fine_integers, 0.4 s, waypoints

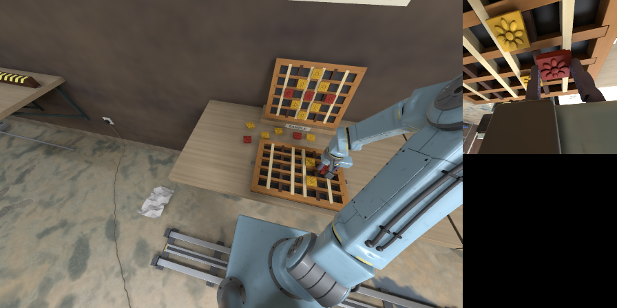R 447 -101 70, 1 -1 -100, 0 -100 1, 43. Base. Camera 11 202 657, 57 14 -81, 24 -97 0
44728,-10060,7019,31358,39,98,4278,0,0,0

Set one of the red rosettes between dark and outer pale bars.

44249,-9973,5629,31363,-13,59,3335,-2,-14,0
